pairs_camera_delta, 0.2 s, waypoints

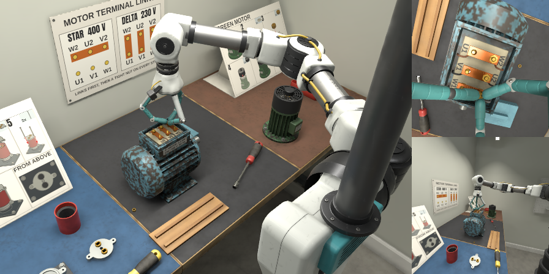R -111 -25 1199, -4 76 64, -55 -56 62, 5, tips 0 -8 166, 8 5 167, -8 4 167. Base. Camera 947, 5 -76 -65

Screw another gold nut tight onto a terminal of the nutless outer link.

position x=+0 y=+1 z=+1 rotation rx=-1.5 ry=+27.2 rz=+23.5 grip=-5 thumb thumb_x=+0 thumb_y=+6 thumb_z=-3 index index_x=-8 index_y=-5 index_z=-5 middle middle_x=+8 middle_y=-4 middle_z=-5 | base forward=+0 left=+0 turn_left=+0.0
